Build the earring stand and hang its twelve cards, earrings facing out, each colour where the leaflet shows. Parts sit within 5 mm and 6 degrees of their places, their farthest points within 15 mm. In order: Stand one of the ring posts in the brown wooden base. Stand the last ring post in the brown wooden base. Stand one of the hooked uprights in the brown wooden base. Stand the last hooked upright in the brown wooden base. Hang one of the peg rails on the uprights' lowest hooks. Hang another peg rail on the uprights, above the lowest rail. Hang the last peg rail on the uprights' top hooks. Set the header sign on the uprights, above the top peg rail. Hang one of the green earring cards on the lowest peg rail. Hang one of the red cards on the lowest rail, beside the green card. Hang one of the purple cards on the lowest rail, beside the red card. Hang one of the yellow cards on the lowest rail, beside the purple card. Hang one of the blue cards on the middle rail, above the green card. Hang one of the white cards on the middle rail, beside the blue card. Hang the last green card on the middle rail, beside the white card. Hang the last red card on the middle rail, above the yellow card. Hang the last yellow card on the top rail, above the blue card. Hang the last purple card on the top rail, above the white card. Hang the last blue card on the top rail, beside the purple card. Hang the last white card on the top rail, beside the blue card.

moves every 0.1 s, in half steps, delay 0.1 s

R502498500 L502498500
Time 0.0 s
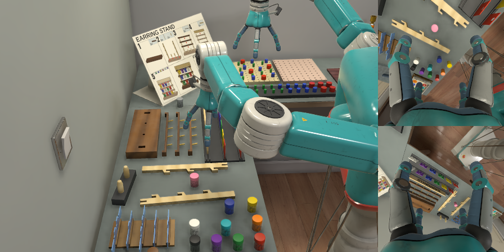C532 R554620558500600499480499402126t500427623i572500623m500572623r428500623e613579600 L512645472500600501519499598126t500573623i573500623m500427623r427500623e534601404

L506498491
L512496477
L517496464500498500500
L521498453
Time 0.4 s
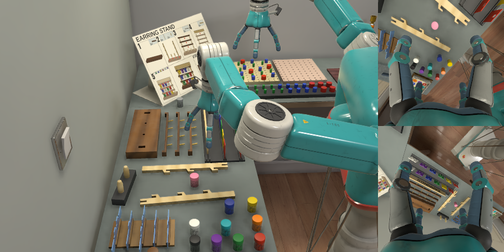C532 R554620558500600499480499402126t500427623i572500623m500572623r428500623e613579600 L514645468500600501519499598126t500573623i573500623m500427623r427500623e534601399

L521498453500498500500
L517496464
L512496479
L506498491
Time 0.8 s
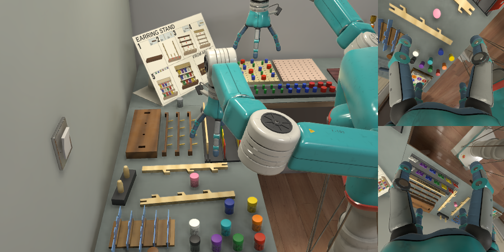C532 R554620558500600499480499402126t500427623i572500623m500572623r428500623e613579600 L517645461500600501518499598126t500573623i573500623m500427623r427500623e535601392

hold
hold
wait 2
L502496500
L502494500
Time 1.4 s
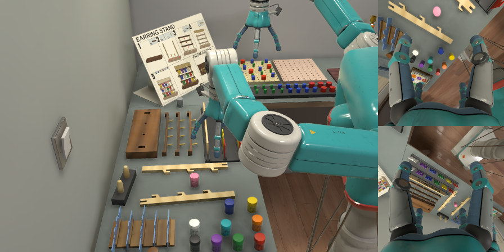C532 R554620558500600499480499402126t500427623i572500623m500572623r428500623e613579600 L517645460500600501518499598126t500573623i573500623m500427623r427500623e535601390

hold
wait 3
R502498498500498500500
R499502494498496500500
R496506489496494501500
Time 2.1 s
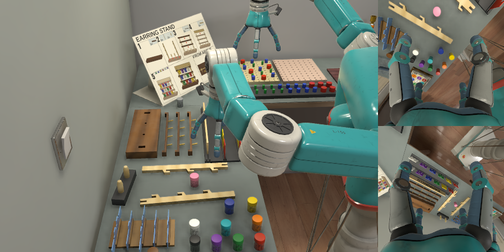C532 R554620558500600499480499402126t500427623i572500623m500572623r428500623e613579600 L517645460500600501518499598126t500573623i573500623m500427623r427500623e535601391

R495508485494492499500
R492512481492490500500e484514501
R489514478490488500500e482518502
R488518474488486501500e480520502
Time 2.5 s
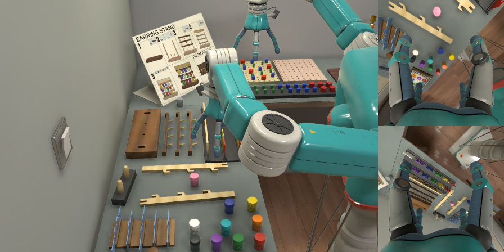C532 R553622555500600495486495401126t500427623i572500623m500572623r428500623e611580600 L517645460500600501518499598126t500573623i573500623m500427623r427500623e535601391

R487520470485484499500e478522503
R489522466484482499500e476524501 L504496499
R488526462482482502500e476528501
R487528456478480503500e474534501
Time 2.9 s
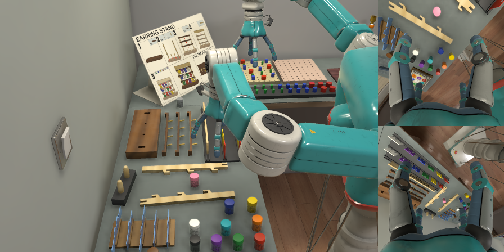C532 R550627548502599485497485401126t500427623i572500623m500572623r428500623e606585600 L517645460500600501518499598126t500573623i573500623m500427623r427500623e535601390

R486528454476478501500e472538502
R486528452474478501500e472544504
R485528450470480504500e472552504
R489528447466480505500e477556505
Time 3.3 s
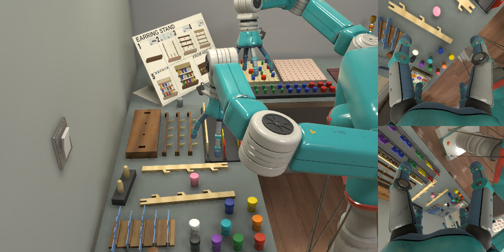C532 R547633538504595468513468406126t500427623i572500623m500572623r428500623e600593601 L517645460500600501518499598126t500573623i573500623m500427623r427500623e535601390

R488526445464480506500e478560505
R488522445463482508500e478568503
R489520447459484509500e485576505
R487516450455488510500e491576504
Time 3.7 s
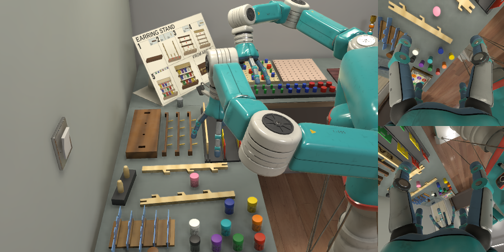C532 R544639526506584446527446420126t500427623i572500623m500572623r428500623e595606601 L517645460500600501518499598126t500573623i573500623m500427623r427500623e535601390

R486512454453490512500e492580500
R483508461454494514500e500586502
R481502469452500514500e508590500
R481504479450506515500e516598499
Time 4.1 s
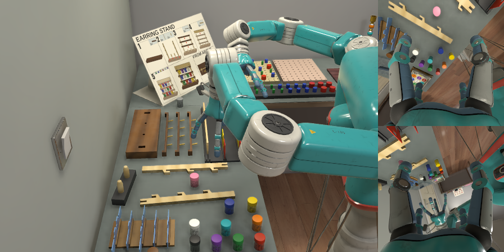C532 R540642516505562421538426444126t500427623i572500623m500572623r428500623e593623602 L517645460500600501518499598126t500573623i573500623m500427623r427500623e535601390

R476500491448512517500e526598497
R468498503449518519500e533600493
R455486508444526526500e534594489
R439466501444534534500e521568485
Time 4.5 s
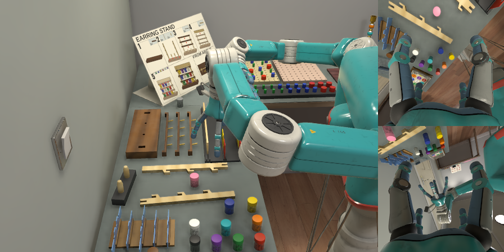C532 R534642513491528404545415471126t500427623i572500623m500572623r428500623e598644601 L517645460500600501518499598126t500573623i573500623m500427623r427500623e535601390

R428450489455538538500e497530484
R424446477471540535500e476498485
R423452473482542530500e467482487
R422464480491546526500e465474487
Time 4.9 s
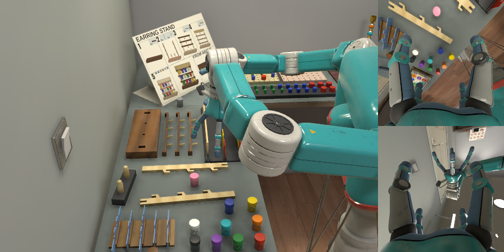C532 R516631511460489409562423483126t500427623i572500623m500572623r428500623e596651597 L517645460500600501518499598126t500573623i573500623m500427623r427500623e535601390

R423482486502548520500e464472485
R425498493511550514500e466470485
R429512501518552508500e466470485 L502498500
R432522508525552503500e468466486
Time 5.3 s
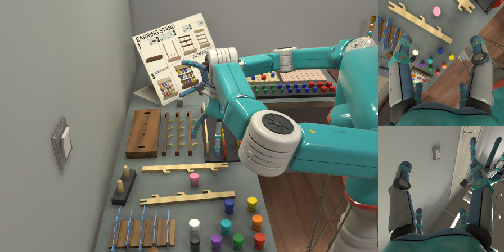C532 R501629509436484425563432462126t500427623i572500623m500572623r428500623e590646594 L517645460500600501518499598126t500573623i573500623m500427623r427500623e535601390

R441526512532548497500e468462484
R452518516533546491500e468454484
R465510520531542483500e470448486
R477498525526538476500e475440489
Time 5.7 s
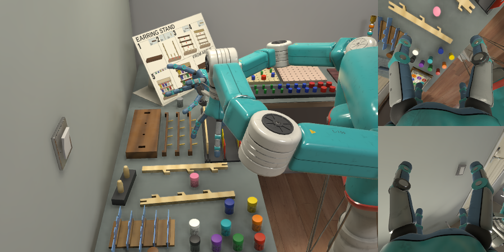C532 R487634512414499450542443429126t500427623i572500623m500572623r428500623e583638591 L517645460500600501518499598126t500573623i573500623m500427623r427500623e535601390

R489490533518536470500e479438490
R499484541509534465500e487438495
R506480548500532463500e493442497
R513482552494534462500
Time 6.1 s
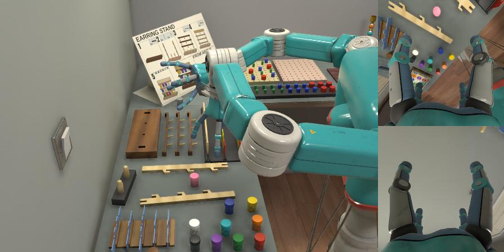C532 R484634520406524475510448415126t500427623i572500623m500572623r428500623e579625589 L517645460500600501518499598126t500573623i573500623m500427623r427500623e535601390

R521488553489534459500
R526500554489534457500
R528512555487534458500
R533526550487536456500
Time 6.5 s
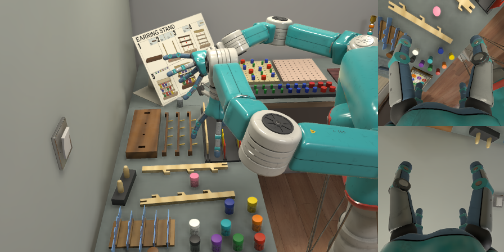C532 R488633531414550495473446420126t500427623i572500623m500572623r428500623e579615589 L517645460500600501518499598126t500573623i573500623m500427623r427500623e535601390

R537536547486536452500
R537540541484534452500
R540544536484532454500
R541544530487530456500
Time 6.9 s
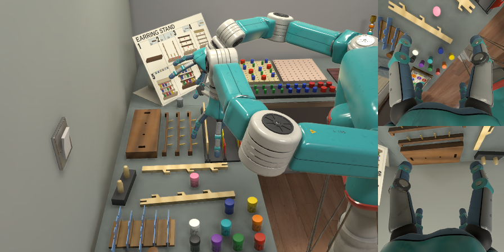C532 R495641542436576507437453438126t500427623i572500623m500572623r428500623e579613589 L517645460500600501518499598126t500573623i573500623m500427623r427500623e535601390

R542538524489526457500e495514495
R541530518490522461500e495516495
R538524514491520465500e495512495
R535518511492516471500e495508495
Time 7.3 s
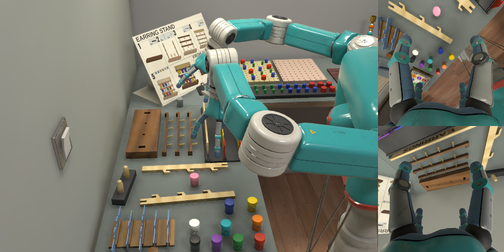C532 R505651547465593509415472456126t500427623i572500623m500572623r428500623e578615588 L517645460500600501518499598126t500573623i573500623m500427623r427500623e535601390

R532514506493512475500
R525508503494510481500
R519506502497508486500
R513502501498504490500
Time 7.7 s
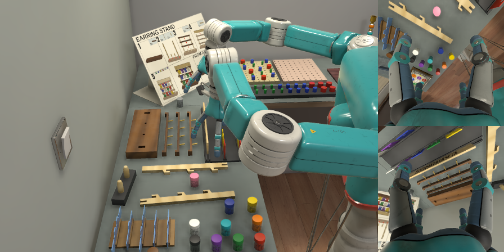C532 R512655549484598506407487466126t500427623i572500623m500572623r428500623e578617587 L517645460500600501518499598126t500573623i573500623m500427623r427500623e535600390

hold
hold
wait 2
R502496502
R504494501
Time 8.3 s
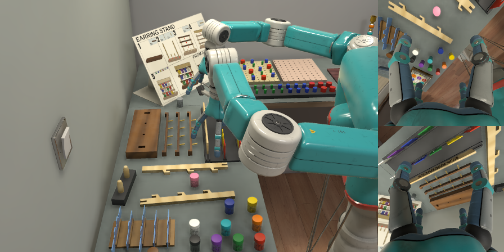C532 R513655549488599506406491468126t500427623i572500623m500572623r428500623e577617587 L517645460500600501518499598126t500573623i573500623m500427623r427500623e535601390

R504494499
hold
hold
hold
B501500502
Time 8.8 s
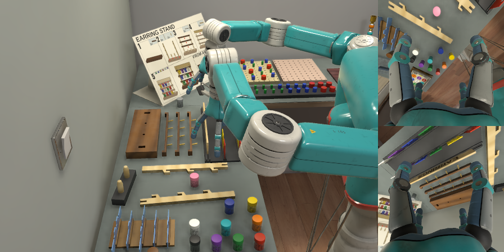C532 R514655549488599506406491468126t500427623i572500623m500572623r428500623e577617587 L517645460500600501518499598126t500573623i573500623m500427623r427500623e535600390

B507500511
B516500526
B525501542
R495500497 L495500497 B532503555
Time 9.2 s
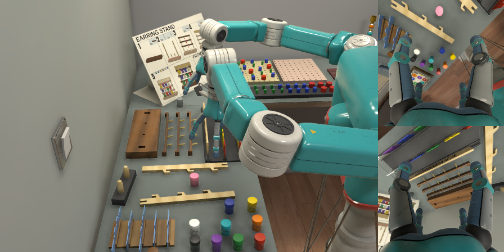C532 R509654547488599505407490465126t500427623i572500623m500572623r428500623e571617586 L515644457500600500515500599126t500573623i573500623m500427623r427500623e534600388

B538504563
R497498497 B543507563
B545509558
B544510551
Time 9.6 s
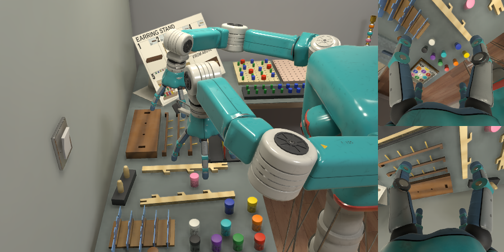C532 R479655521487599503416490446126t500427623i572500623m500572623r428500623e531617573 L504645436500600500494500600126t500573623i573500623m500427623r427500623e537601372

L502498500 B541512543
B537514535
B530515524
R505496503 L502496502 B522517512
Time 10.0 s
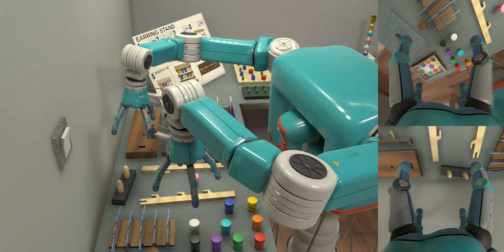C532 R453655492487599500429491430126t500427623i572500623m500572623r428500623e494617554 L494645413500600501474499597126t500573623i573500623m500427623r427500623e540601358

R508494507 L505494505 B514518496
hold
R503496505500502500500
hold
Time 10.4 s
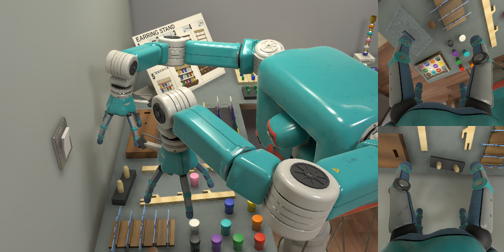C532 R446655487487599500431491428126t500427623i572500623m500572623r428500623e486617550 L490645409500600501471499596126t500573623i573500623m500427623r427500623e538600356

R503496493
hold
R500498502
L504496501
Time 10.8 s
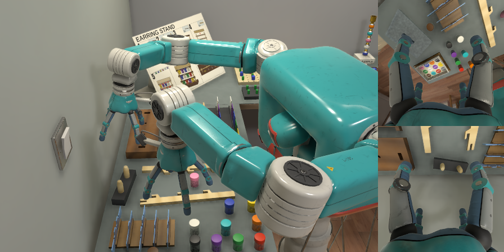C532 R447655488487599500430491429126t500427623i572500623m500572623r428500623e487617551 L490645410500600501472499596126t500573623i573500623m500427623r427500623e538600356

hold
hold
hold
R508516500t500507500i493500500m500493500r507500500 B500500500
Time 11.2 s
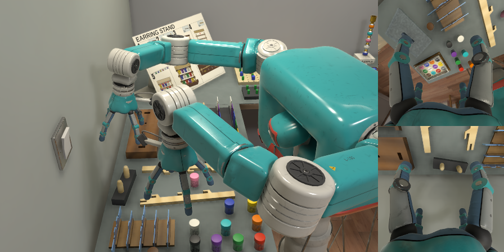C532 R447655488487599500430491429126t500427623i572500623m500572623r428500623e486617550 L491645410500600501471499596126t500573623i573500623m500427623r427500623e538600356

R514538499t500512500i488500500m500488500r512500500
R516562499t500511500i489500500m500489500r511500500
R504582499t500509499i490500499m500490499r510500499 L498498502
R494592499t500506500i490500500m500490500r511500500 L495500503
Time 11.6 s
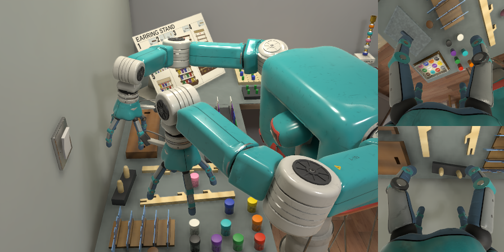C532 R450662487487599500431491429111t500438623i562500624m500562624r438500624e487621551 L492644410499600500471499596126t500573623i573500623m500427623r427500623e539600356

R490580500498502500500t500506500i489500500m500489500r511500500
R490562500t500505500i488500500m500488500r512500500
R489544498t500506500i489500500m500489500r511500500
R491520496t500507500i489500500m500489500r511500500
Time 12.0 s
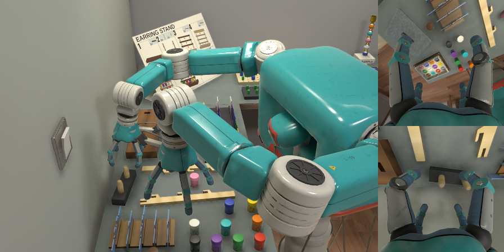C532 R447680487487599500429491430092t500445623i551500623m500551623r450500623e487630551 L491645410500600500471499596126t500573623i573500623m500427623r427500623e538600356

R497504497t500508500i488500500m500488500r512500500 L502498498
R502496500t500509500i488500500m500488500r512500500
R502496500t500509500i488500500m500488500r512500500 L504496499
Rt500510500i494500500m500494500r506500500
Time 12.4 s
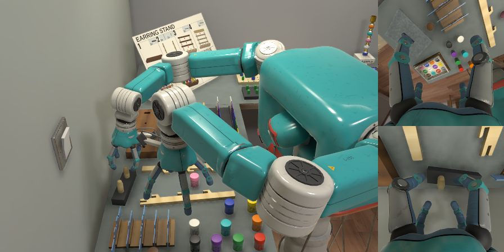C532 R446683487487599500429491430067t500455623i536500624m500536624r464500624e487632550 L491645410500600500471499596126t500573623i573500623m500427623r427500623e538600356

Rt500512500i494500500m500494500r505500500 L502498500
Rt500512500
R504496499500498500500t500504499i490500498m500490498r510500498
Rt500502500i498500500m500498500r502500500
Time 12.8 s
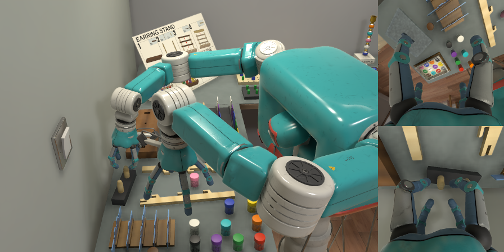C532 R446683487487599500429491430049t500467623i530500623m500530623r470500623e487632550 L491645410500600501471499596126t500573623i573500623m500427623r427500623e538600356

R502508502t500505500i495500500m500495500r505500500
R502520502t500504500i496500500m500496500r504500500
R502528502502500500500t500505500i495500500m500495500r505500500
R502526500t500505500i495500500m500495500r505500500
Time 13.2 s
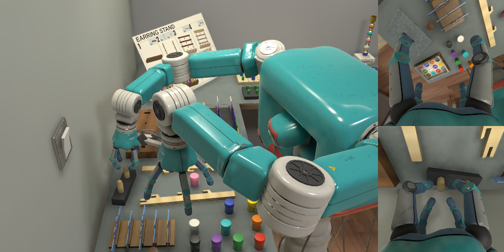C532 R446686487487599500430491429039t500472623i524500623m500524623r475500623e488633550 L491645410500600501471499596126t500573623i573500623m500427623r427500623e538600356

R502524500t500505500i495500500m500495500r505500500
R502522500t500505500i495500500m500495500r505500500
R502512502t500505500i495500500m500495500r505500500
Rt500505500i495500500m500495500r505500500
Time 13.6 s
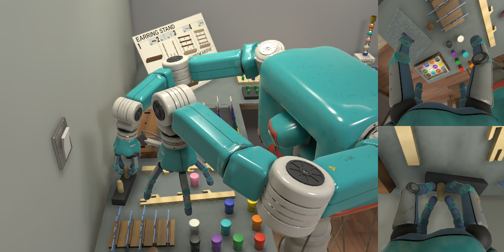C532 R446692487488599501430492429028t500477623i519500623m500519623r481500623e488636549 L491645410500600500471499596126t500573623i573500623m500427623r427500623e538600356

Rt500505500i495500500m500495500r505500500
Rt500505500i495500500m500495500r505500500
Rt500505500i495500500m500495500r505500500
Rt500505500i500500499m500499500r501500500
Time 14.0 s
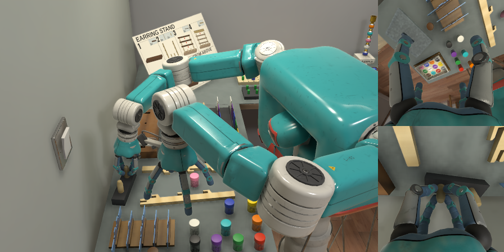C532 R446692487487599501430491429018t500483623i514500624m500514624r485500624e488636550 L491645410500600501471499596126t500573623i573500623m500427623r427500623e538600356

Ri500500499m500500499r500500499
Rt500505497i489500494m500489494r511500494
Rt500511493i479500489m500479488r521500488
R502486500t500519487i470500479m500469478r530500479
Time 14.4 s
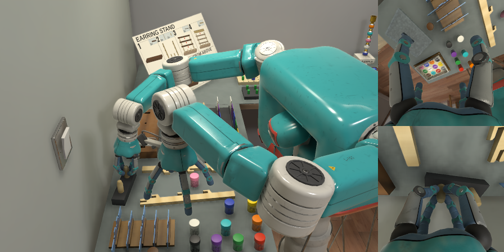C532 R446692487487599501430491429014t500486624i514500623m500514624r486500624e488636550 L491645410500600500471499596126t500573623i573500623m500427623r427500623e538600356

R502470500t500523484i466500474m500465473r535500473
R501458504i466500473m500466472e497476507
R502456512500500498500e498474511
R505468534m500466473e504482530
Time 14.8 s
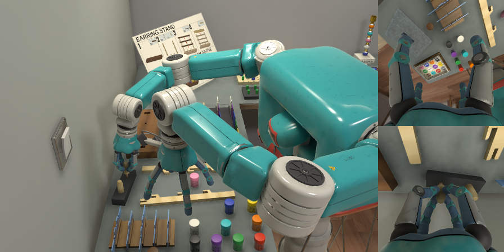C532 R446687487487599500430491429011t500487622i512500623m500512623r487500623e488633550 L491645410500600501471499596126t500573623i573500623m500427623r427500623e538600356

R509482560500500498500e514490554
R512492585501500496500e521490571
R514492597
R513492601500500498500
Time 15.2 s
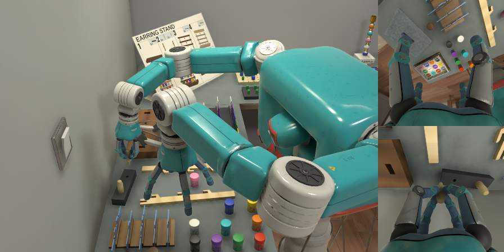C532 R447683499489599501430493429011t500487622i512500623m500512623r487500623e490630561 L491645410500600501471499596126t500573623i573500623m500427623r427500623e538601356

R513494601500500498500
R513494601
R514494603501500496500
R512496604
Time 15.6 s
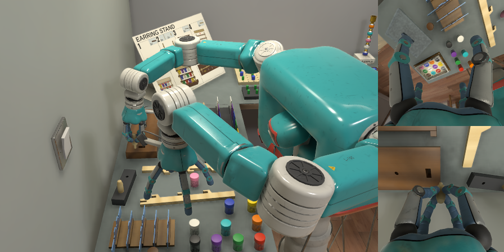C532 R450682520490600500430494429011t500487622i512500623m500512623r487500623e499627578 L491645410500600501471499596126t500573623i573500623m500427623r427500623e538600356

R513498601
R513500601500500498500
R511502602499500496500
R513504598
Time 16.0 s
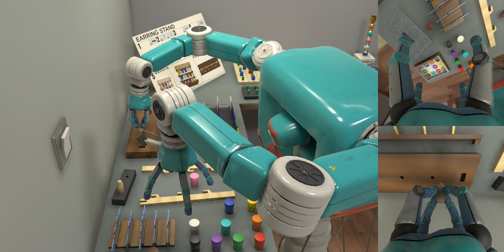C532 R452682543492600501430495429011t500487622i512500623m500512623r487500623e510623591 L491645410500600501471499596126t500573623i573500623m500427623r427500623e538601356

R512504594502500498500
R510504576
R507504554i467501474r534501473
R504502530
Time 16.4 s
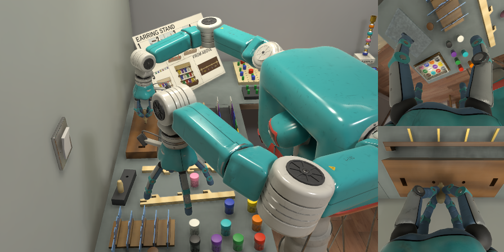C532 R455683562494600501430497429011t500487622i512500623m500512623r487500623e519618599 L491645410500600501471499596126t500573623i573500623m500427623r427500623e538600356

R502498512
hold
hold
R497502497i467501474r534501473
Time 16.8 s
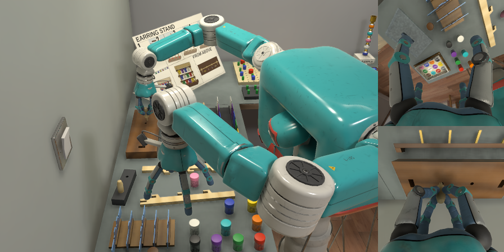C532 R455684566494600501430497429011t500487622i512500623m500512623r488500623e521617600 L491645410500600501471499596126t500573623i573500623m500427623r427500623e538600356

R493506495498500500500i467501474r534501473
R493504497i467501474m500466472r534501473
R498502500i467501474r534501473
R500504500i467501474r534501473
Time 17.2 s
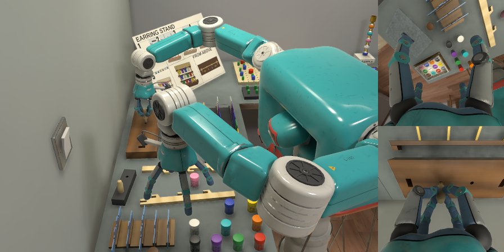C532 R454685565494600500430496429011t500487622i512500623m500512623r488500623e520618599 L491645410500600500471499596126t500573623i573500623m500427623r427500623e538600356

R498506500i467502474r534501473
Ri467502474r534502473
Ri467502474r534502473
Ri467502474r534502473
